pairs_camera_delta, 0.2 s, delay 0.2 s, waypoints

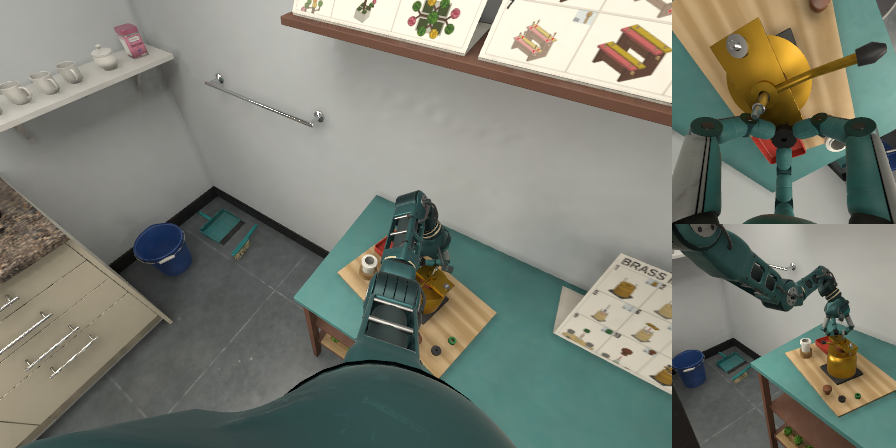R 249 115 859, 0 62 78, -97 -20 16, 23, tips 0 -20 135, 17 10 136, -17 10 135. Base. Camera 918, 0 -62 -79

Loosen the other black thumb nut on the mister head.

position x=+0 y=+1 z=+0 rotation rx=-0.1 ry=-18.3 rz=-23.0 grip=-16 thumb thumb_x=+0 thumb_y=+9 thumb_z=-5 index index_x=-13 index_y=-8 index_z=-10 middle middle_x=+11 middle_y=-6 middle_z=-8 | base forward=+0 left=+0 turn_left=+0.0
